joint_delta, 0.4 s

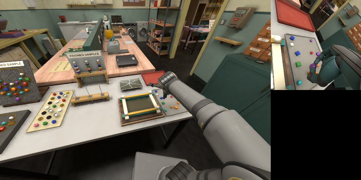R joints -38 -13 -19 113 -38 59 65, 448 36 117, 0 0 -100, 85 -53 0, 5, tips 15 26 91, 15 49 93, 5 38 52. Torso joints 407. Base. Head 8 42. Camera 38 170 528, 73 10 -68, 14 -99 0

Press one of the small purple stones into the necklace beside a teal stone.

R500501500500500500500495t501510496i502490495m500500501 B501512511
